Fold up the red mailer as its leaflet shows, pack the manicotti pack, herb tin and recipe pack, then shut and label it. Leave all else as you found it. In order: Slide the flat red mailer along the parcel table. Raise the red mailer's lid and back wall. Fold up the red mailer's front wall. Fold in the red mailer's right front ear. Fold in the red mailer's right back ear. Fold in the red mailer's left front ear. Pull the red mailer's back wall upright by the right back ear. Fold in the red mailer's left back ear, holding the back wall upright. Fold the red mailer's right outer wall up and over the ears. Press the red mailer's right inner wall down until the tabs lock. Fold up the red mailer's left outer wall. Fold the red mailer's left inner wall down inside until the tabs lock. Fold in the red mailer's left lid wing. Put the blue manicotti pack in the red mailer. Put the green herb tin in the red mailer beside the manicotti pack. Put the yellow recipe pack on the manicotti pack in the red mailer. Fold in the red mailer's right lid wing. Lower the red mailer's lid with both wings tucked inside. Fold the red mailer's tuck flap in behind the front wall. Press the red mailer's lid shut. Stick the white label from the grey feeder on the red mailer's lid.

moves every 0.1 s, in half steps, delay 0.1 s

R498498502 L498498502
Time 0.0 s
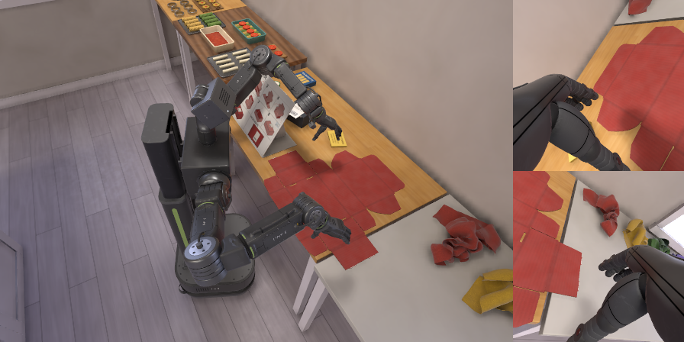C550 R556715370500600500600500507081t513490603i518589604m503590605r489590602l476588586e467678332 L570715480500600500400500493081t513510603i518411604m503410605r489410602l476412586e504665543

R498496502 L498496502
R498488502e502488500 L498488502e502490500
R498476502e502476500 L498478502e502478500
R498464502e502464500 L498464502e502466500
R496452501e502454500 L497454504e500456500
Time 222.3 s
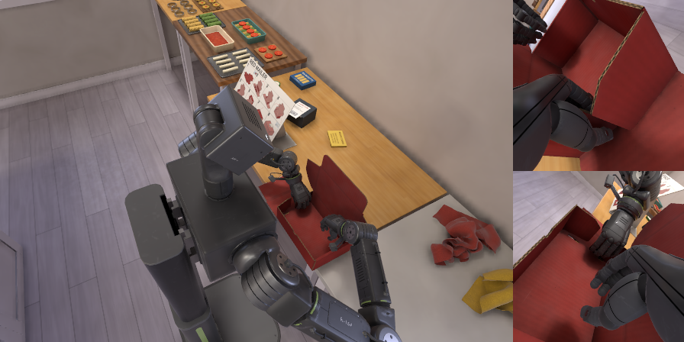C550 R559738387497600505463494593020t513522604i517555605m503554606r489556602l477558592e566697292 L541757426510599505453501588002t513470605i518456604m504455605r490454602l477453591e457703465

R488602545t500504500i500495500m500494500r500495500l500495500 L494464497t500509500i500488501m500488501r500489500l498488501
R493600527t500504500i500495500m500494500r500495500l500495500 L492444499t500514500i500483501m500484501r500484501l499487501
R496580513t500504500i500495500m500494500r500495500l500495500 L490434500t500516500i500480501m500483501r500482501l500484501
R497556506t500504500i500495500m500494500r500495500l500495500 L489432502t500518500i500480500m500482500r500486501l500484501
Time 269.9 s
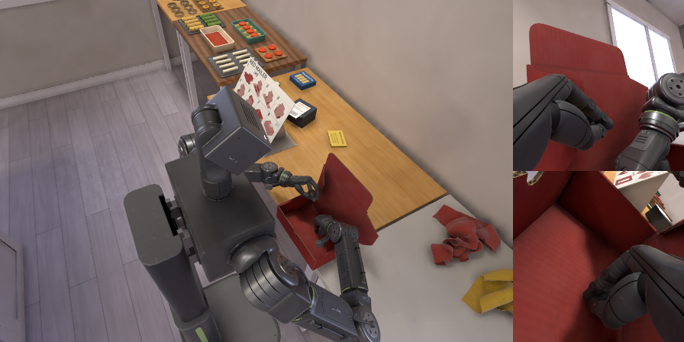C550 R558759398499600509469492595000t510535599i520537604m502540604r490542602l477544592e561707300 L551724412559542431434575490000t510462601i519462604m503457606r489459602l476456592e438719442

Rm499505503
Rt498499501i502505502
Rm499504503
Lm500502499
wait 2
Rt499500500i501504501 L488504524493504517500
L477506551486510534500t500501500e488444577
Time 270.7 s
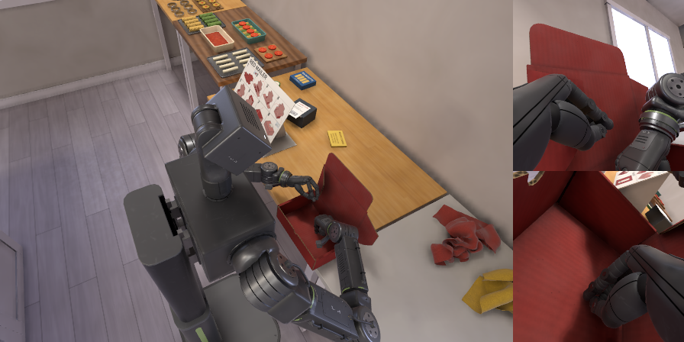C550 R558759398499600509469492595000t509534600i520538604m502540604r490542602l477544592e561707300 L551724412559542431434575490000t510462601i519462604m502457606r489459602l476456592e437719443

L469508572479512547500e488420599
L468510578479512551500e493412596
L468508580479512551500e497414585
L465506581479510549500i502496501
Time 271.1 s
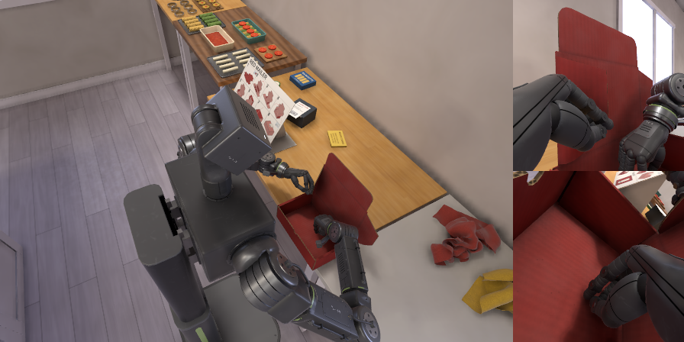C550 R558759398499600508469492595000t510534600i519538604m502539604r490542602l477544592e561707300 L545726423542547422416553487000t510462601i519462604m502458606r489458602l476456592e436704459

R506510499i501503502 L449496580485508538500e477438541
R515502505 L431486577491504525500e451456512
R530500513 L414480570496502511500e431470490
R543500520i500502501 L407478567501502504500e426474481
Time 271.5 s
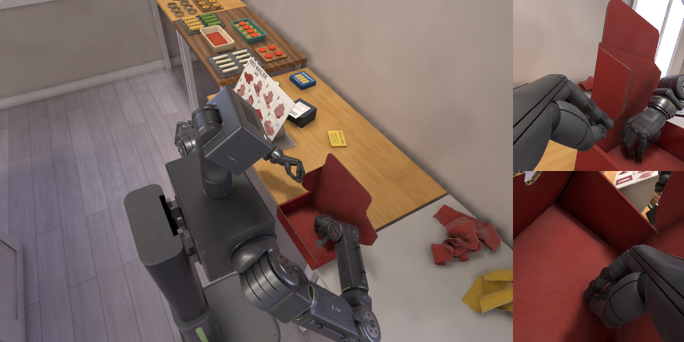C550 R559759398499600508469492595000t510534600i520540605m502540604r490542602l477544592e561706302 L535725437528547416406533487000t510462601i519463604m502457606r489458602l476456592e429695464

R549500523i499500500 L406484569515500507500e427456487
R553500524 L408490573530496513500e431428500
R553500524t500513495i498492497m500499500 L414494574539494519500
R553500524t502526485i497484492m500495497 L416494574543494522500
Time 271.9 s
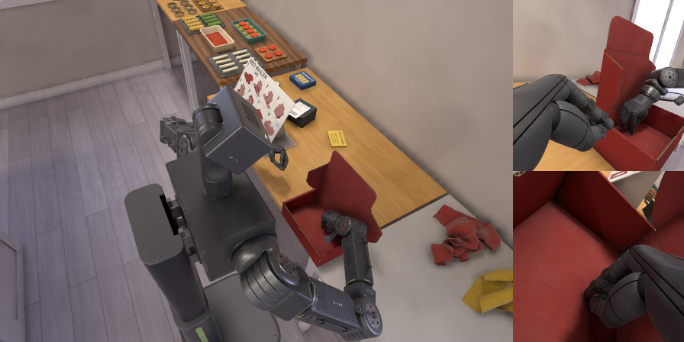C550 R568759403498600508469492595000t509535600i519540605m502541605r490542602l477544592e563705308 L519723450526557422405528489000t510462601i519462604m502457606r489458602l476456592e416684463

R551500523t503529482i497483491m500493496 L416494572545496522500e446444484
R545498520t501519489i498491495m501494497 L416494572545496522500e444484462
R519480505t500506497i501497498m501496498 L412496572545494522500e449518446
R488456486t499495503i502502501m501497499 L410498573545490522500e455542435
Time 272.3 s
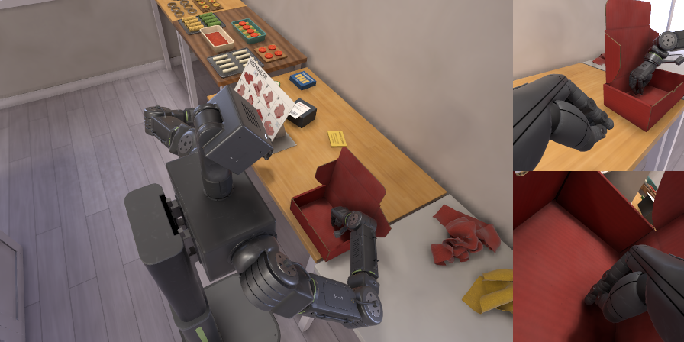C550 R576759407498600507469492595000t509547595i517533602m501544606r490542602l477544592e565703313 L505723464520578440402518491000t510462601i519462604m502457606r489458602l476456592e407679458

R472424464502504500500t498487507i502507503m501499500 L406500569545488522500t500512503i502487503m500491502r499489503l498491502e461546432
R472400452502506500500t498488506i501507503 L403502566543486522500t499534504i504468505m498470504r498471504l497473501e464532439
R487384437506512501500m501498499 L402504562541484520500t498545501i503453501m500458501r498460501l499463496e468528439
R500382421506516503500 L400506561539484519500t501536499i499460498m501467499r500465497l501470494e470524440
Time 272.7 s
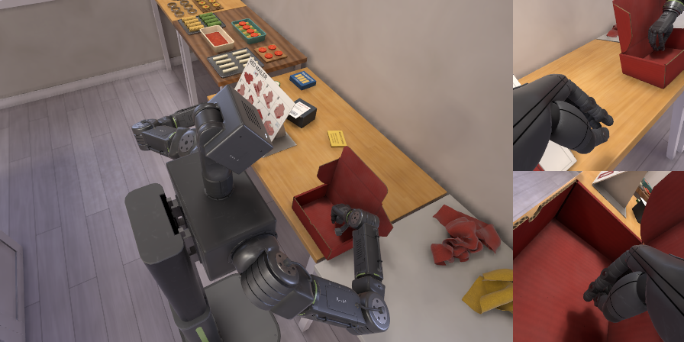C550 R573745402499600508471492595000t508538601i519539604m501544607r490542602l477544592e567699302 L489723477513592462401508487027t509482605i522445608m501440609r488440606l473439595e400686447

R515404395509524504500t501512495i499493497m501494497 L400506559540482517500t502522496i497475495r502479496l503484494
R523434370509528504500t503526484i497485492m501491494 L398508557540480517500t503509498i497489497m501490497r502489497l503493496
R528464353511532504500t505531478i497483490m502489493 L397508555540480517500i498496498m501494498l501494497
R530480345512532502500t503521486i498492495m502490494 L401506551538482517500t501501500e475508445
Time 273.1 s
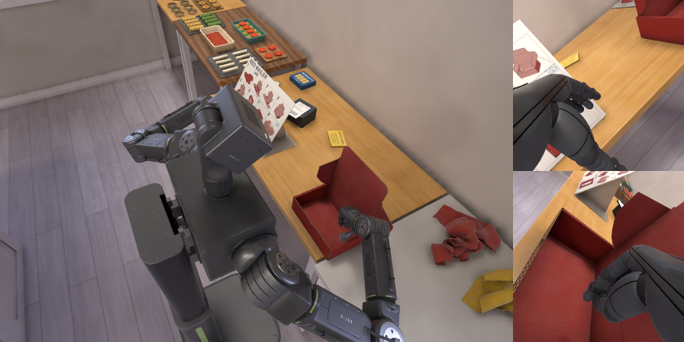C550 R575730384499599514485486598000t508544598i517531601m500545607r490542602l477544592e565691279 L472724488506599485403503477081t511511602i520411604m503413606r489411602l476416588e395688436

R528490342512534502500t500507497i501499499m502490495 L429504536526488513500i499500500e487512461
R526494342510534502500t499499502i501503501m497489495r500501500 L460504517515494507500e494510477
R520498341510534502500t498488506i501511504m502499498r499509502l498508502 Lt501500501i499500501
R511502346510534500500t495469509i501526506m501515501r498523502l497518503
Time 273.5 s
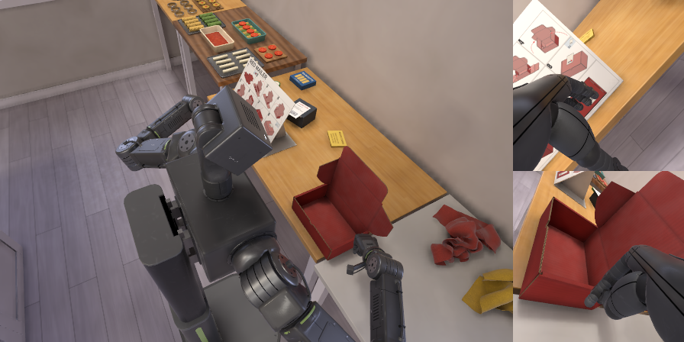C550 R580728357502598521506479598000t507549595i516531600m500547607r490542602l477544592e553675254 L461725494501600499404500471081t512511603i519410604m503410606r489410602l476412586e393690431

R501506360510530500500t493455509i503542505m502527500r498528501l499529500 L498500500
R494508375508526499500t501460505i502535502m501527500r500522499l501524497
R494510385504524499500t505476501i500522499m502516498r502511499l502515497e445412464
R494512387502524498500t507491499m501507498r502508499l501507498e431446463
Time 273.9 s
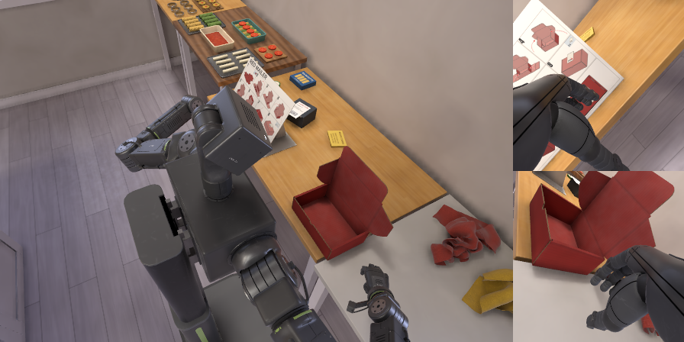C550 R580729334506596527522473594052t504507605i519571605m501573607r488570603l476572593e543653244 L460725494500600500404500471081t512511603i518413605m503410606r489410602l476412586e393689431

R491510389505524497500m501502499r501505499l500505498
R486512386507524497500t503500500
R480516373509528497500
R479518358511530498500t502500500e358528465
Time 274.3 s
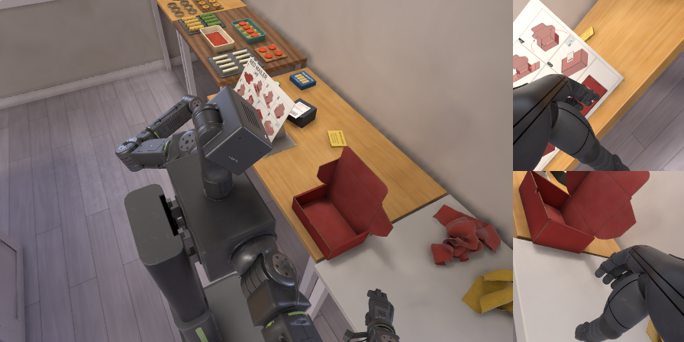C550 R580730314512595528535470589061t510502604i518576605m503576606r490576602l477575592e526650237 L460725494500600500404500471081t512511603i518413605m503410606r489410602l476412586e393689431

R476518351511532498500m500500499e344548476 Le500500500
R477518366510528500500t501500500e357556491
R483514412506518501500
Rt501500500
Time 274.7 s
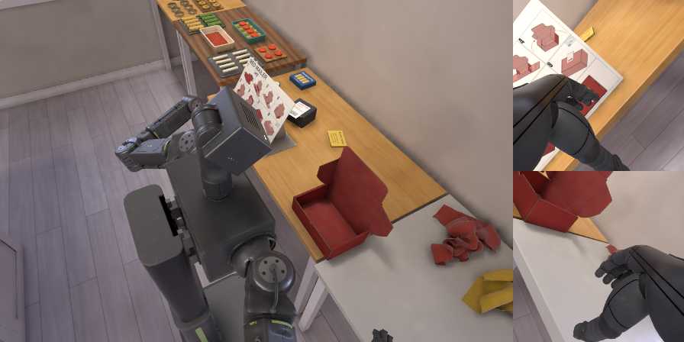C550 R576733289519593531550464579061t511502604i518576605m503576605r490576602l477575592e502659234 L460725494500600500404500471081t512511603i518413605m503410606r489410602l476412586e393689431

Rt501501500i500500501m501499500
hold
hold
R500498500
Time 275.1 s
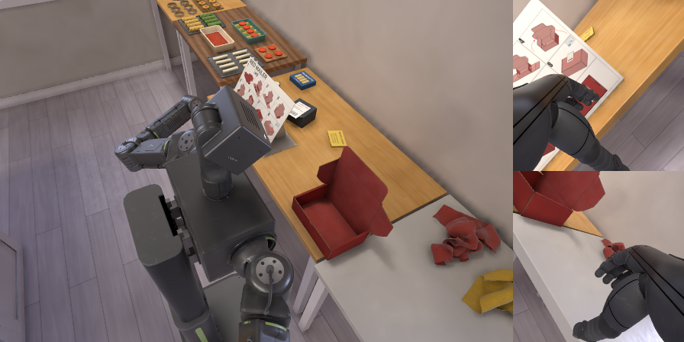C550 R576734287519593531552464578060t512503604i518576605m504576605r490576602l477575592e501659234 L460725494500600500404500471081t512511603i518413605m503410606r489410602l476412586e393689431

hold
hold
L500500502
hold
hold
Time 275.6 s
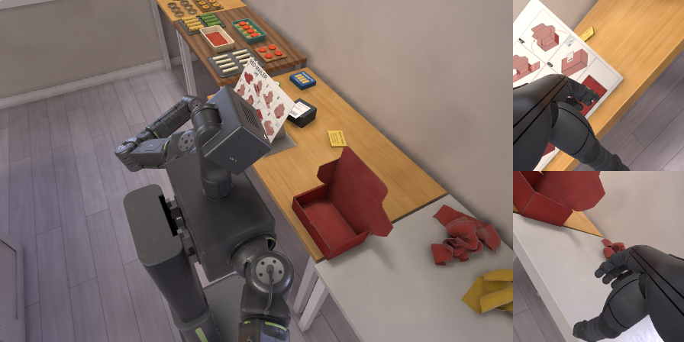C550 R576733287519593531551464578060t512503604i518576606m504575605r490576602l477575592e501659234 L460725494500600500404500471081t512511603i518413605m503410606r489410602l476412586e393689431

hold
Li500498499
Lt500504499i500493498m500498499
Lt500511495i500486493m500492495r500495497l500498498
Lt500516490i500481489m500485490r500489493l499492494
Lt499516488i500482486m500484488r500482488l499488491
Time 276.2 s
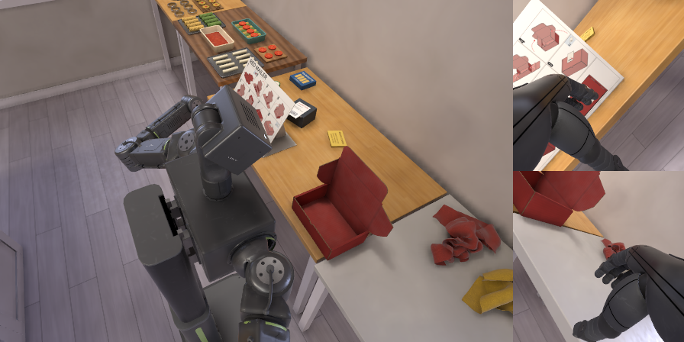C550 R576733287519593531551464578060t512503604i518576606m504575605r490576602l477575592e501659234 L460725494500600500404500471081t512517600i518406602m503406603r489407601l476411585e393689431

Lt499511490i500487489r501487491l499488489
Lm500492494r501491493l499490489
Lt501502498m500496497r500495496l499493492
Lt501501499
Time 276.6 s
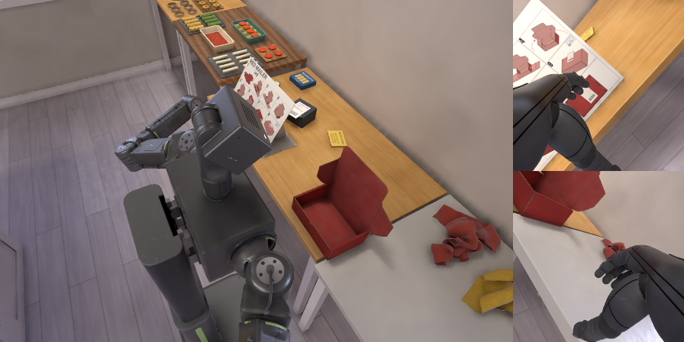C550 R576733287519593531551464578060t512503604i518576606m504575605r490576602l477575592e501659234 L460725494500600500404500471081t511531589i518391590m503391592r490391590l475399574e393689431

B500501500
B500506500
B500514500
B501524500
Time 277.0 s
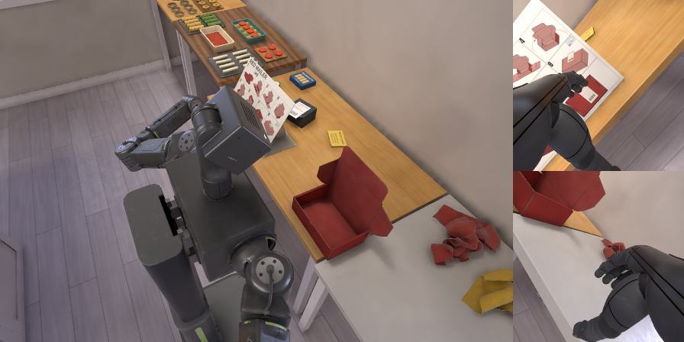C550 R575734287519593531551464578060t512503604i518576606m504575605r490576602l477575592e500659237 L460725495500600500404500471081t512531589i518390590m503389591r489389588l474395570e392689434

B501533500
B501542500
B501549501
B501555501
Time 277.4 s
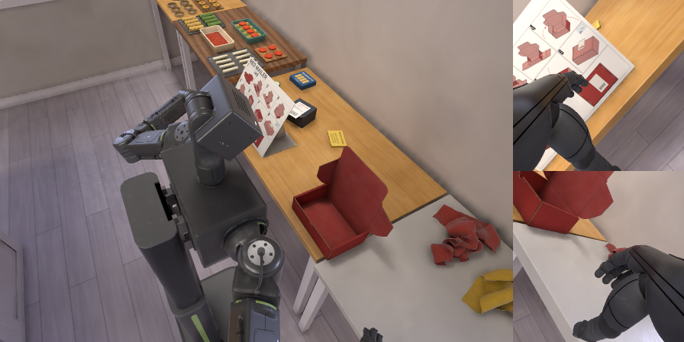C550 R569734301519593531551464578060t512503604i518576606m504575605r490576602l477575592e493659251 L453725509500600500404500471081t512531589i518390590m503389591r489389588l474395569e385689448

B501560501
B502565500
B502568500
B502569500
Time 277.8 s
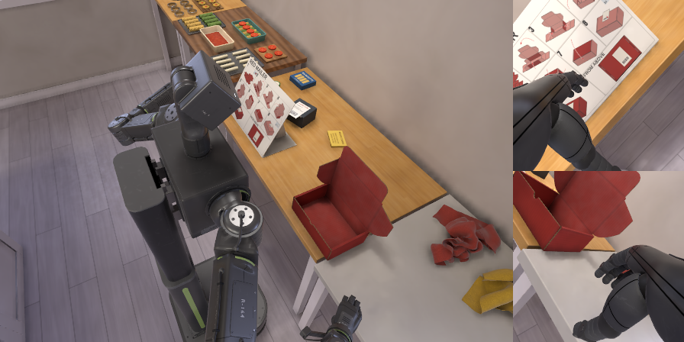C550 R558734324519593531551464578060t512503604i518576606m504575605r490576602l477575592e481659275 L441725532500600500404500471081t512531589i518390590m503389591r489389588l474395569e373689472

B502569501
B502569501
B501567501
B501563500
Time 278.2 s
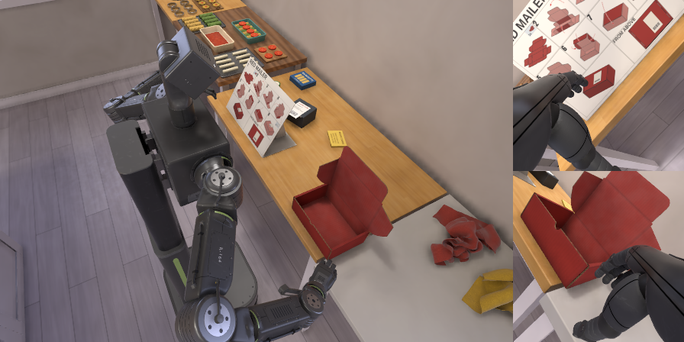C550 R545733351519593531551464578060t512503604i518576606m504575605r490576602l477575592e469659301 L428725558500600500404500470081t512531589i518390590m503389591r489389588l474395569e360689498

B501558500
B501552500
B501546500
B501538500
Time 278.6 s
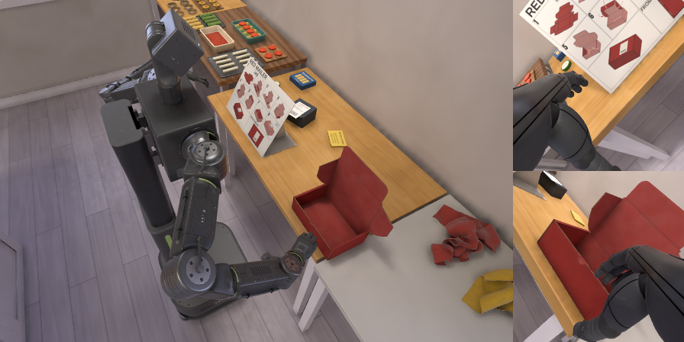C550 R534733372519593531551464578060t512503604i518576606m504575605r490576602l477575592e459659321 L418726580501600500404500470081t512531589i518390590m503389591r489389588l474395569e350689518

B501530500
B501520501
B500511501
B499505499
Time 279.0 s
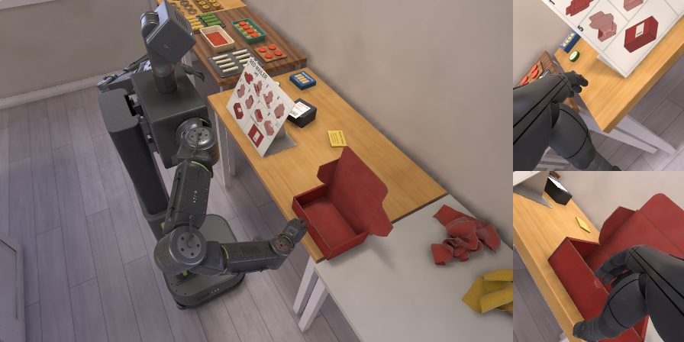C550 R529733383519593531551464578060t512503604i518576606m504575605r490576602l477575592e455659330 L412726590501600499405500470081t512531589i518390590m503389591r489389588l474395569e346689526

B497505493
B494510485
B490518478
B487525471
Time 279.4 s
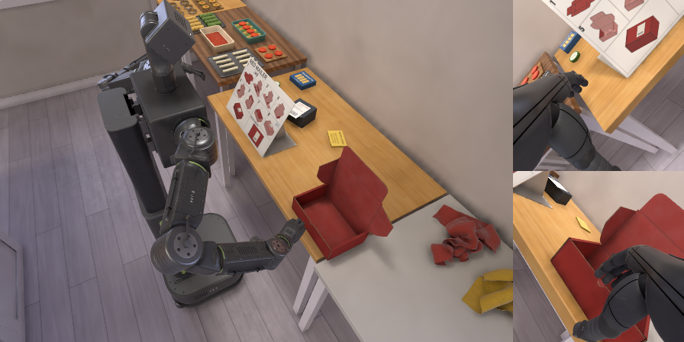C550 R526734380519593531553464576060t512503604i518576606m504575605r490576602l477575592e447659331 L415725591500600500404500473081t512531589i518390590m503389591r489389588l474395569e345689531

B484531463
B481536456
B479542450
B477547444
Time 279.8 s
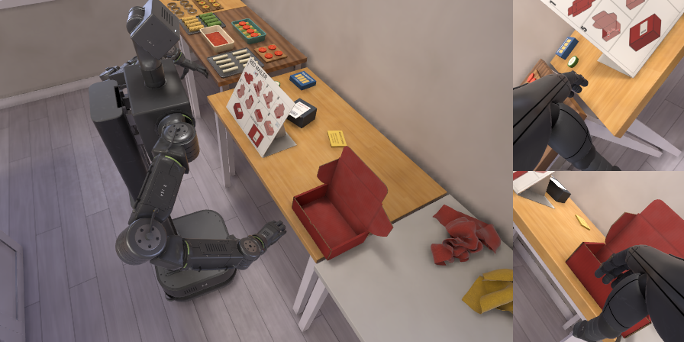C550 R505734379523593528561464570060t512503604i518576606m504575605r490576602l477575592e419659338 L418725600500600500401500484081t512531589i518390590m503389591r489389588l474395569e343689549

B475551438
B473555434
B471559430
B470562426
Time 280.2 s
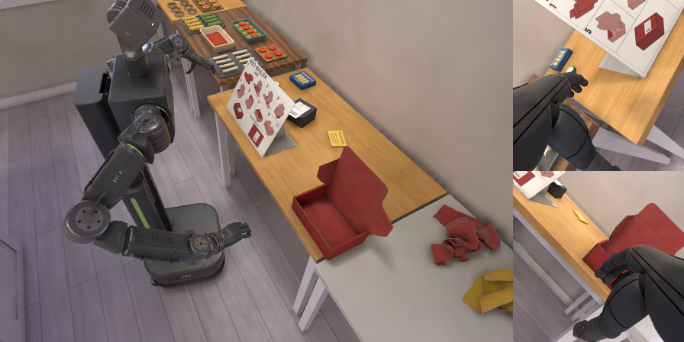C550 R472734379528593524573464558060t512503604i518576606m504575605r490576602l477575592e379659356 L427725612500600500400500502081t512531589i518390590m503389591r489389588l474395569e344689577

B469564423
B468566421
B468568419
B468569418
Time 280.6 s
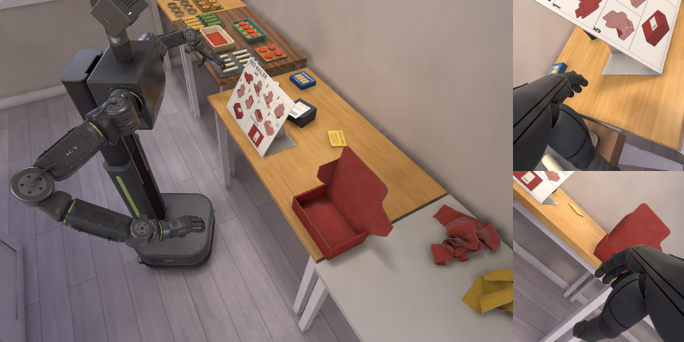C550 R432734387532593517584464540060t512503604i518576606m504575605r490576602l477575592e336659386 L441725625500600500403500524081t512531589i518390590m503389591r489389588l474395569e353689610

B468569419
B468567420
B469566421
B469564423
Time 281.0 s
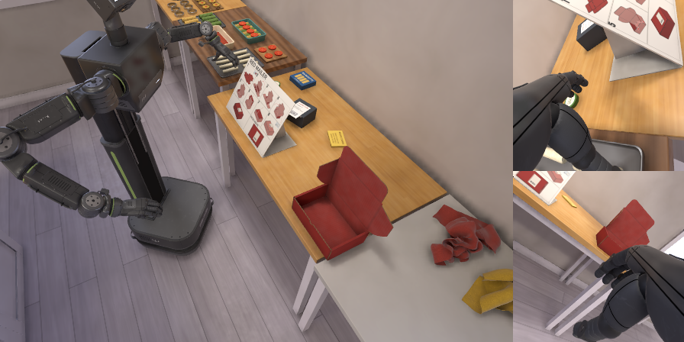C550 R394733406535593509591464519060t512503604i518576606m504575605r490576602l477575592e301659427 L458725635500600500411500547081t512531589i518390590m503389591r489389588l474395569e369689641

B470562426
B472558430
B474554435
B475550440
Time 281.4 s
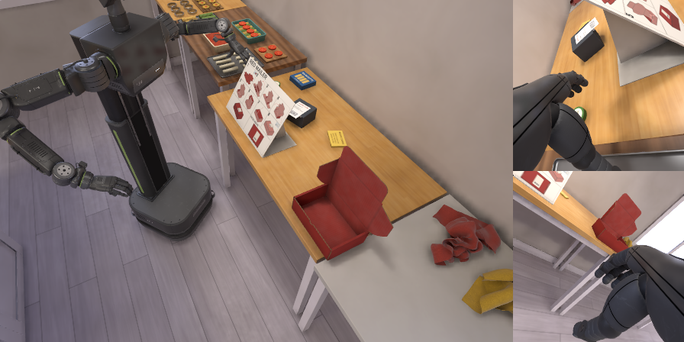C550 R365733430536593501593464500060t512503604i518576606m504575605r490576602l477575592e278659468 L475725641500600499423500564081t512531589i518390590m503389591r489389588l474395569e389689664

B477546445
B479541451
B482535458
B485529465
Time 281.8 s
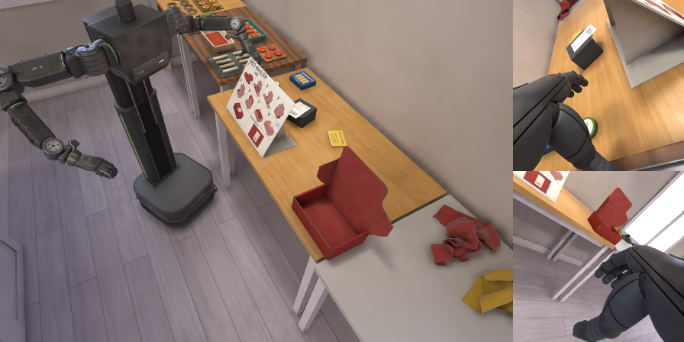C550 R347733451536593495592464485060t512503604i518576606m504575605r490576602l477575592e268659501 L489725642500600499434500575081t512531589i518390590m503389591r489389588l474395569e406689678

B488523472
B491516479
B494510487
hold
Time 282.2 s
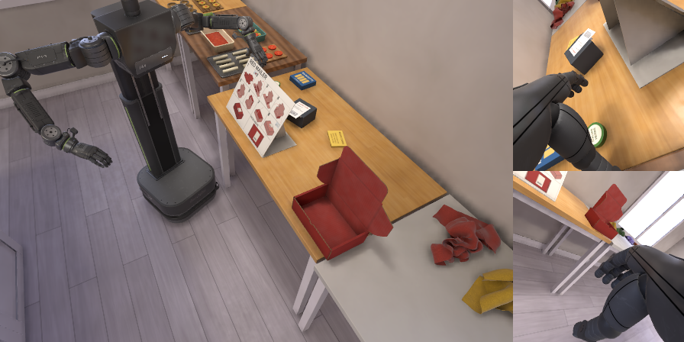C550 R340733462535593492591464478060t512503604i518576606m504575605r490576602l477575592e265659515 L495725642500600499440500580081t512531589i518390590m503389591r489389588l474395569e414689683

hold
hold
hold
hold
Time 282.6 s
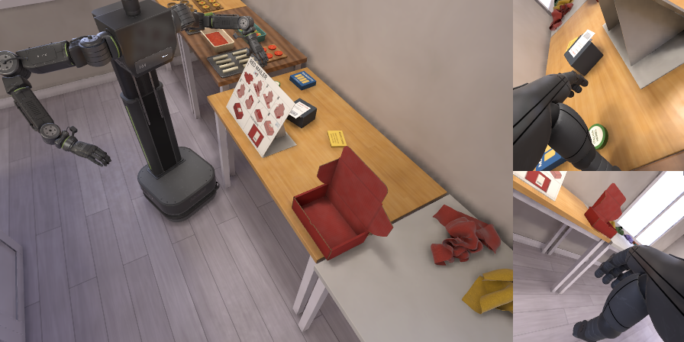C550 R339734462536593493590464478060t512503604i518576606m504575605r490576602l477575592e264659515 L495725641500600500440500580081t512531589i518390590m503389591r489389588l474395569e414689683

hold
L540508505500478500500
L580514508500454498500e545532477
L610520511500436498500e562538470
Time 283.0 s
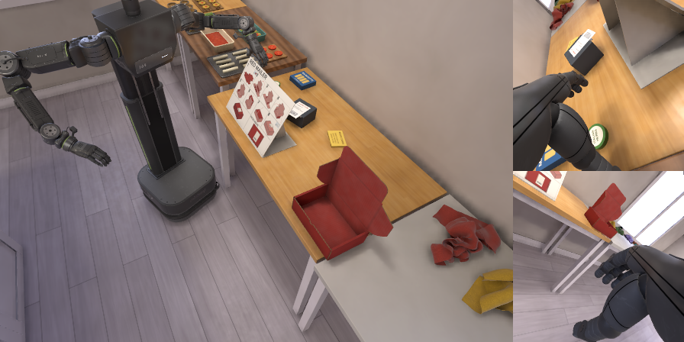C550 R339733463536593493590464478060t512503604i518576606m504575605r490576602l477575592e264659515 L499726642500600500435500576081t512531589i518390590m503389591r489389588l474395569e417690682

L618522511501432496500
L620522511501430496500
L620520513501430494500
L620520513501430494500
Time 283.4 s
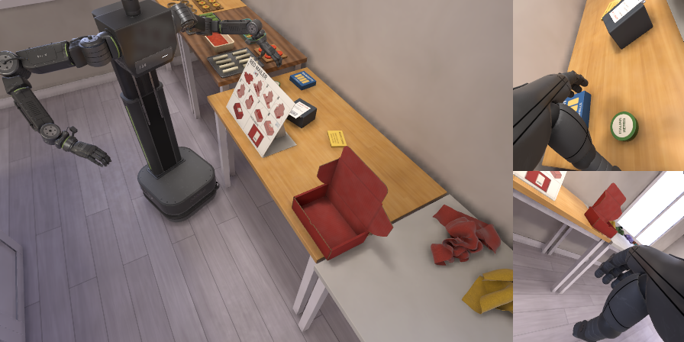C550 R339733462535593493591464478060t512503604i518576606m504575605r490576602l477575592e265659515 L519730644500600500411501545081t512531589i518390590m503389591r489389588l474395569e430695677

L618520513501430494500
L618522511501430496500
L618522511501430496500
L620520513501432494500
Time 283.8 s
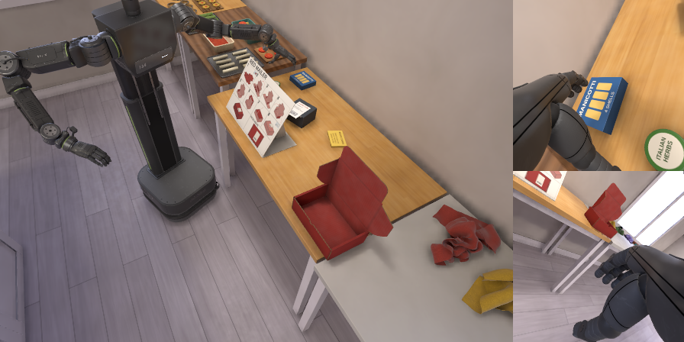C550 R339733462535593493591464478060t512503604i518576606m504575605r490576602l477575592e264659515 L539734646502600500400502505081t512531589i518390590m503389591r489389588l474395569e446695669

L620518513501432494500
L619518515501430494500
L611516514501434494500
L578508508503454494500
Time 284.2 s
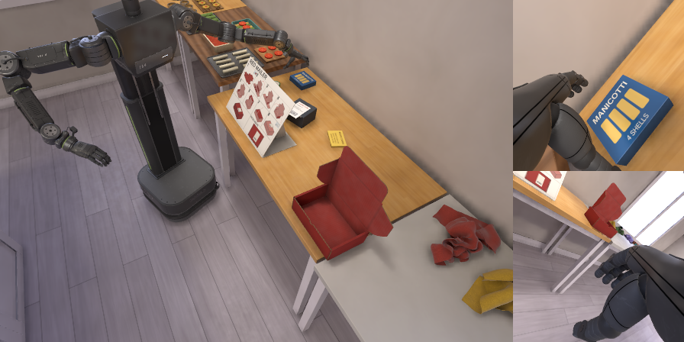C550 R339733462535593493591464478060t512503604i518576606m504575605r490576602l477575592e264659515 L560738649503600501407503464081t512531589i518390590m503389591r489389588l474395569e465693652

L540502503503476496500
hold
L500498502
hold
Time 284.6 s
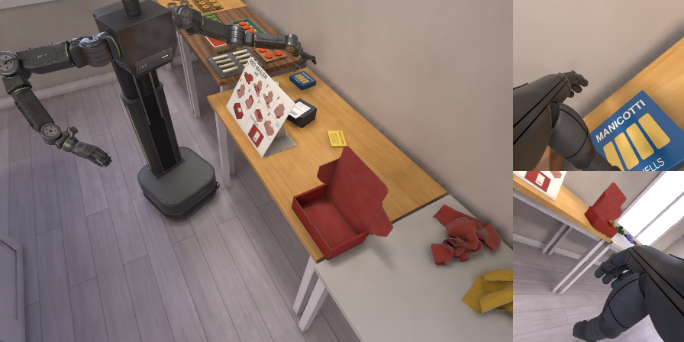C550 R339734462535593493591464478060t512503604i518576606m504575605r490576602l477575592e264659515 L567739649504600502413505450081t512531589i518390590m503389591r489389588l474395569e470692645

L498504500
L500532500
L500564502500498500500
L500578502
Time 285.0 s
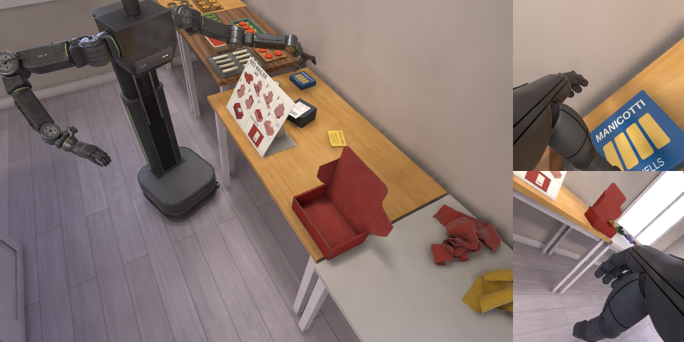C550 R339733462535593493591464478060t512503604i518576606m504575605r490576602l477575592e264659515 L567742649504600502413505450081t512531589i518390590m503389591r489389588l474395569e470693643

L498574500
L498562500
L498554500
L498536500
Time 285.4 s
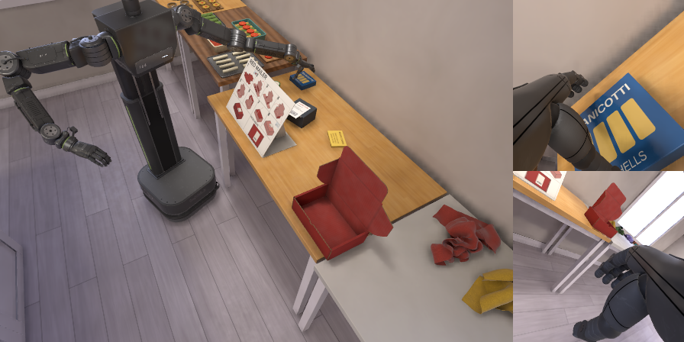C550 R339733462535593493591464478060t512503604i518576606m504575605r490576602l477575592e265659515 L567754649504600502414505450081t512531589i518390590m503389591r489389588l474395569e472694637

hold
hold
Lt500497502i500503502m500503502r500503503l501502503
L500502502t500495505i500505504m500505504r500506504l501504505
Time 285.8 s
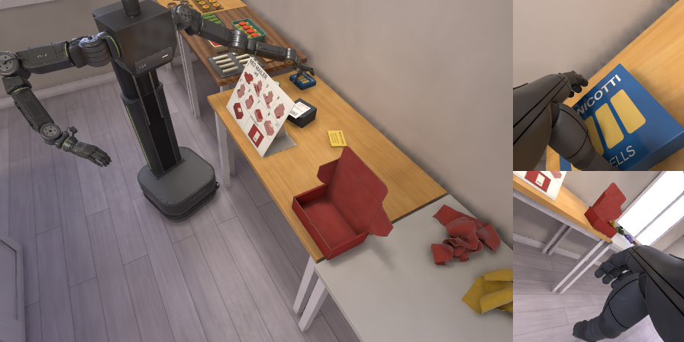C550 R339734462535593493591464478060t512503604i518576606m504575605r490576602l477575592e264659515 L567758649504600502414505450081t512532589i518390590m503389591r489389588l474395570e473693635

Lm500505504r500506504
Lt500496504i500504504m500504504r500506504l501504505
Lt500501499i500504503m500505504r500504504l501505505
Lt500502498i500505504m500505504r500504503
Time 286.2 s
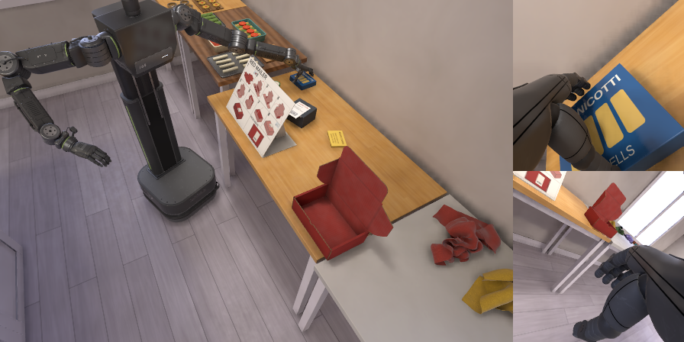C550 R339734462536593493591464478060t512503604i518576606m504575605r490576602l477575592e264659515 L567758649504600502414504450081t513529592i518395594m503395596r489396593l475399575e473693635

Li500506504m500505504r500505503l501504504
Lm500505503r500506504l501504504
Li500506504m500506504l500504504
Li500505503m500506503r500504503l500504503
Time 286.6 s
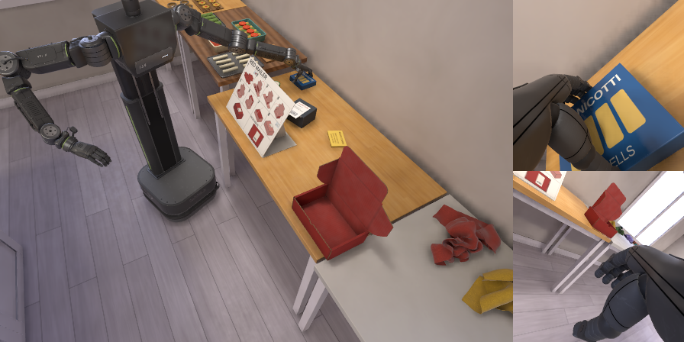C550 R339734462535593493591464478060t512503604i518576606m504575605r490576602l477575592e264659515 L567758649504600502414504450081t513531590i518402599m503401600r489402597l477405580e473693635

Li500502501m500505503r500505503l500504503
Li500500499m500506503r500506503l500507504
Lt500498501i500504502m500501500r500506503l500503502
Lt500493504i500507503m500502500r500502501
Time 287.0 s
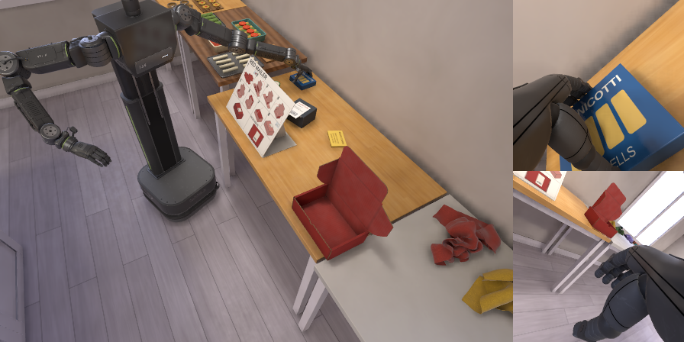C550 R339734462535593493591464478060t512503604i518576606m504575605r490576602l477575592e265659515 L567758649504600502414505450081t513531590i518403599m503406604r489406600l477413586e473693635

Lt500488507i500510504m500503499r500503501
Lt500487508m500504500r500504501
Lt499492505i500507503
Lt497500499m500504501l500501500
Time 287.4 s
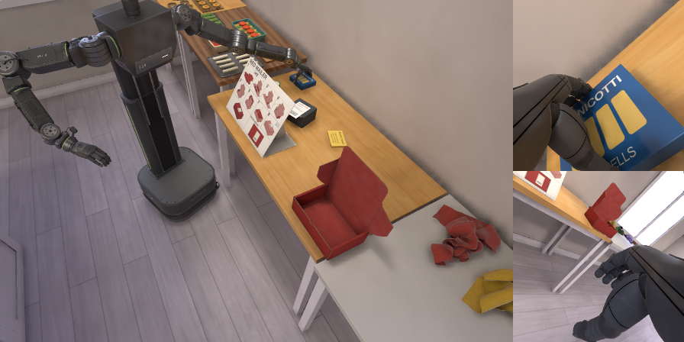C550 R339734462535593493591464478060t512503604i518576606m504575605r490576602l477575592e264659515 L567758649504600502414505450081t515522596i518405601m503407603r489406601l477413586e473693635

Li500508503
Lt496501499i500509504m500505502
hold
hold
Lt498500500i500509503r501504501l499498499
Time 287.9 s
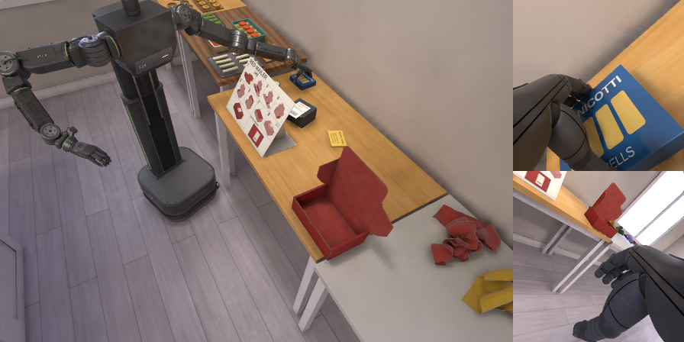C550 R339734462535593493591464478060t512503604i518576606m504575605r490576602l477575592e264659515 L567757649505600503414506450081t513524595i518405601m503407604r489407601l477415587e473693635

hold
L498500502
L496478501
L493450503500502500500t498499500l499500500
L483408505500508500500i500507502l500499500
